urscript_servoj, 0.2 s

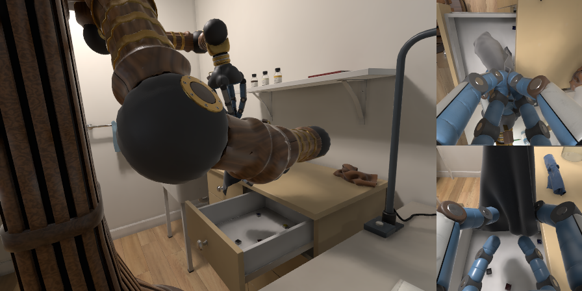R joints 99 48 -117 107 108 -66 48, 457 -178 270, 0 91 -42, 71 -30 -64, 48, tips 0 -33 179, 34 0 178, 0 34 179, -34 0 179. L joints 10 94 -100 125 77 -85 -19, 455 -101 453, 21 2 -98, 69 70 16, 0, tips 0 9 181, 12 -1 181, 3 -10 184, -12 2 182. Torso joints 463. Base. Camera 0 -781 494, 48 86 -18, 86 -50 -7
servoj([1.7219, 0.8369, -2.0484, 1.8725, 1.8794, -1.1565, 0.8337]) # right
rq_move(193) # right
set_thumb([0.000, -0.033, 0.179]) # right
set_index([0.034, 0.000, 0.178]) # right
set_middle([0.000, 0.034, 0.179]) # right
set_ring([-0.034, 0.000, 0.179]) # right
servoj([0.1788, 1.6395, -1.7538, 2.1890, 1.3361, -1.4893, -0.3270]) # left
rq_move(255) # left
set_thumb([0.000, 0.009, 0.181]) # left
set_index([0.012, -0.001, 0.181]) # left
set_middle([0.003, -0.010, 0.184]) # left
set_ring([-0.012, 0.002, 0.182]) # left
set_torso([0.463])
set_base([0.000, 0.000, 0.0000])

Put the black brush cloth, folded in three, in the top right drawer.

servoj([1.7298, 0.8449, -2.0391, 1.8625, 1.8946, -1.1762, 0.8191]) # right
set_thumb([0.000, -0.034, 0.179]) # right
set_thumb([0.000, -0.009, 0.170]) # left
set_index([-0.012, 0.000, 0.167]) # left
set_middle([0.000, 0.018, 0.168]) # left
set_ring([0.013, 0.000, 0.166]) # left
